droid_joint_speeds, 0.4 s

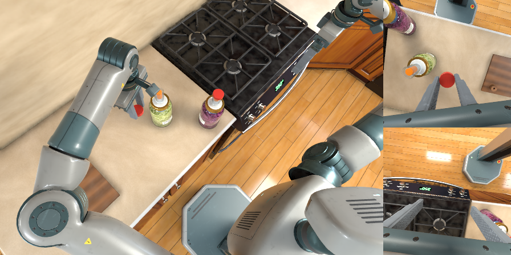R joints 22 118 5 116 -54 102 -154, 335 -502 328, 0 0 -100, 0 100 0, 128. L joints 111 17 -90 83 -70 99 -90, 622 44 254, -1 0 -100, -39 92 1, 40. Torso joints 702. Base. Camera 306 179 913, 20 -31 -93, -71 -70 8

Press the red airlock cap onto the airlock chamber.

[-0.01, 0.01, 0.01, 0.00, 0.00, 0.00, 0.00, 0.00, 0.06, -0.42, 0.05, -0.50, 0.02, 0.09, -0.05, 0.77, 0.000, 0.000, 0.000, 0.000]
